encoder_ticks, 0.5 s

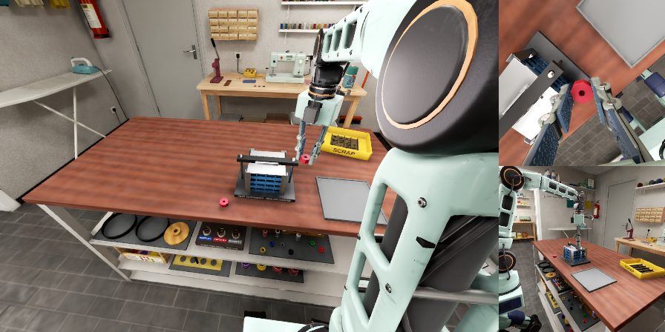R joints -20 10 -21 91 4 79 -149, 473 18 184, 0 0 -100, -53 -85 0, 29. Torso joints 234. Base. Head 6 40. Camera 5 144 520, 76 8 -64, 11 -99 0
1817,2165,1811,3089,2088,2948,351,29,234,0,0,2048,2117,2503

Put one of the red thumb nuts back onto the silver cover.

1831,2247,1840,2983,2110,2971,87,22,234,0,0,2048,2116,2503
